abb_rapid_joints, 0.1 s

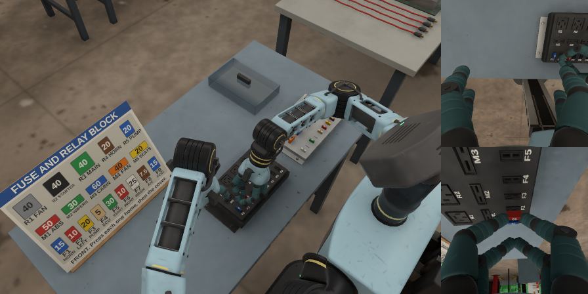R joints 71 29 -73 116 -98 77 85, 367 49 95, -3 45 -89, -100 1 4, 13, tips 19 -14 130, 19 15 131, -19 5 128, -19 -5 128. L joints 121 57 -92 117 -63 103 -27, 379 203 254, 0 0 -100, 0 -100 0, 112, tips 19 66 131, 19 -66 131, -19 -66 131, -19 66 131. Torso joints 695. Base. Camera 96 441 1026, 39 -42 -82, -75 -66 -2
T_ROB_R: MoveAbsJ [70.9,28.8,-73.5,116.5,-97.5,76.9,84.8], vmax, fine, tool0;
T_ROB_R: g_MoveTo 13.1;
T_ROB_R: Set_thumb [18.5,-14.4,130.0];
T_ROB_R: Set_index [18.6,14.8,130.6];
T_ROB_R: Set_middle [-18.6,5.5,127.9];
T_ROB_R: Set_ring [-18.6,-5.4,127.9];
T_ROB_L: MoveAbsJ [121.5,56.9,-92.3,116.7,-63.5,103.5,-27.4], vmax, fine, tool0;
T_ROB_L: g_MoveTo 111.7;
T_ROB_L: Set_thumb [18.6,66.1,131.0];
T_ROB_L: Set_index [18.6,-66.0,131.1];
T_ROB_L: Set_middle [-18.6,-66.0,131.1];
T_ROB_L: Set_ring [-18.6,66.1,131.0];
Set_torso [694.7];
Set_base [0.0,0.0,0.0];

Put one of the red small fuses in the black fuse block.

T_ROB_R: MoveAbsJ [70.8,26.0,-74.3,114.3,-98.8,76.3,85.5], vmax, fine, tool0;
T_ROB_R: g_MoveTo 0.2;
T_ROB_R: Set_thumb [18.5,0.1,123.8];
T_ROB_R: Set_index [18.6,-8.4,118.9];
T_ROB_R: Set_middle [-18.6,-9.4,119.2];
T_ROB_R: Set_ring [-18.6,9.4,119.2];
Set_base [0.0,0.1,0.0];
